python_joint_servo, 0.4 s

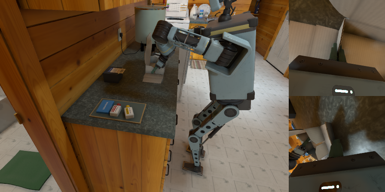R joints 91 56 -83 74 124 -67 0, 554 -307 37, 7 67 -74, 15 -74 -65, 0. L joints 124 6 -126 106 64 -67 122, 491 33 20, 53 12 -84, 21 -98 0, 3. Torso joints 473. Base. Camera 96 1128 564, 33 -76 -56, -92 -40 1
right.servo_j([1.591, 0.973, -1.444, 1.289, 2.168, -1.175, -0.008])
right.gripper.move(0.000)
left.servo_j([2.163, 0.098, -2.197, 1.850, 1.121, -1.165, 2.132])
left.gripper.move(0.003)
torso.move(0.473)
base.move(0.000, 0.000, 0.000)

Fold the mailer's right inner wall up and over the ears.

right.servo_j([1.576, 0.958, -1.452, 1.305, 2.244, -1.158, -0.017])
right.gripper.move(0.037)
left.servo_j([2.156, 0.082, -2.199, 1.836, 1.119, -1.170, 2.135])
left.gripper.move(0.000)
base.move(0.000, 0.000, 0.001)
